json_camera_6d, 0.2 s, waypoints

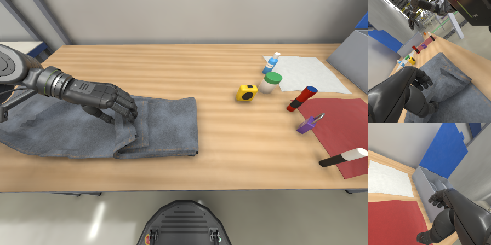R 527 -58 217, 20 34 92, 61 -78 15, 78, tips 15 0 124, 21 93 126, 4 93 125, -13 93 122, -27 92 108. L -180 -6 361, 28 54 79, -96 15 23, 41, tips 15 -19 124, 21 -75 126, 4 -75 125, -13 -75 122, -27 -77 109. Base. Head 0 38. Camera 349, 0 -56 -83
{"right": {"position": [0.527, -0.058, 0.217], "rotation": [-0.764, -0.533, 0.364, 0.613, -0.775, 0.151], "gripper": 0.078, "thumb": [0.015, 0.000, 0.124], "index": [0.021, 0.093, 0.126], "middle": [0.004, 0.093, 0.125], "ring": [-0.013, 0.093, 0.122], "little": [-0.027, 0.092, 0.108]}, "left": {"position": [-0.180, -0.006, 0.361], "rotation": [0.000, 0.826, -0.564, -0.961, 0.155, 0.228], "gripper": 0.041, "thumb": [0.015, -0.019, 0.124], "index": [0.021, -0.075, 0.126], "middle": [0.004, -0.075, 0.125], "ring": [-0.013, -0.075, 0.122], "little": [-0.027, -0.077, 0.109]}, "base": [0.000, 0.000, 0.000], "head": [0.001, 0.665]}

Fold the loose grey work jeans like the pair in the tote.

{"right": {"position": [0.527, -0.058, 0.216], "rotation": [-0.764, -0.533, 0.364, 0.613, -0.775, 0.151], "gripper": 0.078, "thumb": [0.015, 0.000, 0.124], "index": [0.021, 0.093, 0.126], "middle": [0.004, 0.093, 0.125], "ring": [-0.013, 0.094, 0.122], "little": [-0.027, 0.095, 0.107]}, "left": {"position": [-0.180, -0.009, 0.357], "rotation": [-0.001, 0.830, -0.557, -0.966, 0.143, 0.215], "gripper": 0.041, "thumb": [0.015, -0.019, 0.124], "index": [0.021, -0.075, 0.126], "middle": [0.004, -0.075, 0.125], "ring": [-0.013, -0.075, 0.122], "little": [-0.028, -0.076, 0.109]}, "base": [0.000, 0.000, 0.000], "head": [0.003, 0.664]}
